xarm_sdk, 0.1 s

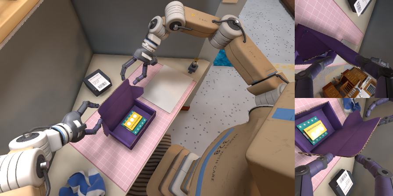R 538 -107 239, 13 73 -67, 51 53 68, 43, tips 0 -30 146, 0 30 147. L 535 90 240, 14 -73 -67, 52 -52 68, 42, tips 0 30 146, 0 -29 146. Base. Camera 256 164 730, 29 -42 -86, -82 -57 0
right.set_servo_cartesian([538.1, -107.2, 238.9, 134.8, -17.8, 153.0])
right.set_gripper_position(287)
right.move_thumb(0.0, -29.6, 146.2)
right.move_index(0.0, 29.5, 146.6)
left.set_servo_cartesian([535.3, 90.3, 239.8, 134.6, 17.8, 27.7])
left.set_gripper_position(286)
left.move_thumb(0.0, 29.8, 146.1)
left.move_index(0.0, -29.3, 146.4)
base.move(0.0, 0.0, 0.0)

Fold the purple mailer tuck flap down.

right.set_servo_cartesian([537.0, -81.2, 237.7, 131.6, -16.1, 154.7])
right.set_gripper_position(289)
right.move_thumb(0.0, -29.8, 146.2)
right.move_index(0.0, 29.6, 146.9)
left.set_servo_cartesian([533.9, 64.8, 238.8, 131.6, 16.1, 26.0])
left.set_gripper_position(283)
left.move_thumb(0.0, 30.0, 146.0)
left.move_index(0.0, -28.8, 146.5)
